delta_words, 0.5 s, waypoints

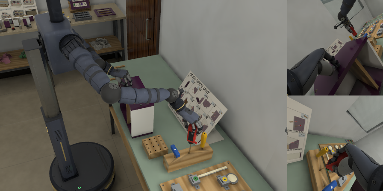R 260 989 954, 9 99 -13, 89 -14 -43, 21, tips 6 30 122, 21 53 121, 3 81 128, -13 83 122, -30 63 109. L -89 966 1288, 48 86 -16, -81 51 28, 0, tips 14 -48 121, 24 -49 125, 7 -57 128, -10 -41 63, -21 -40 57. Base. Camera 2086, 0 63 78, 100 -1 0

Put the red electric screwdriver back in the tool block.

R left 1 down 18 near 5 tipleft 1 close 15t511520494i499502501m502478495r500497500l502500500 L right 3 down 14 away 1 tipaway 1 tipleft 2t502502501i498505498m500511495r500500500l500500500 B500500500
